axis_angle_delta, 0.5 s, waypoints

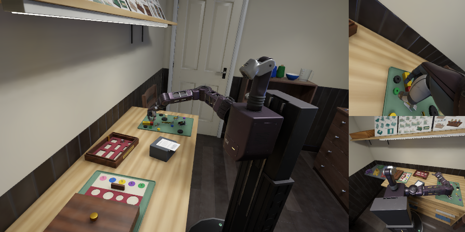R 400 -555 78, 1 0 -100, 61 -79 1, 12, tips 12 22 104, 13 57 105, 6 36 62, -9 34 55, -18 33 50. Base. Camera 583 670 669, -25 -88 -41, -97 23 8

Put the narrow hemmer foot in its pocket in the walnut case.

position: -6.3 -5.4 -1.6; rotation: 0.04 0.04 -1.00 7.0; gripper: 1.2; thumb: 0.0 0.0 0.0; index: -0.1 0.0 0.0; middle: 0.0 0.0 0.0; ring: 0.0 0.0 0.0; little: 0.0 -0.1 0.0
